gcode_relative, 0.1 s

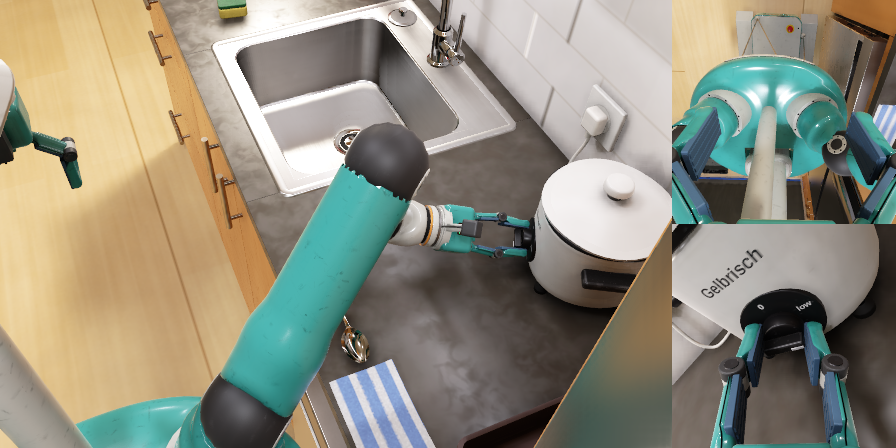R 217 -689 53, -32 -91 -26, -71 41 -57, 32. L 302 -38 344, 0 0 -100, 0 -100 0, 96. Camera -293 -171 906, 59 -24 -77, -38 -93 0

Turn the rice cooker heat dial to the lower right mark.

T1 G91 G1 X-0.3 Y0.2 Z-1.2 A-3.6 B-6.4 C-0.2 S20.6
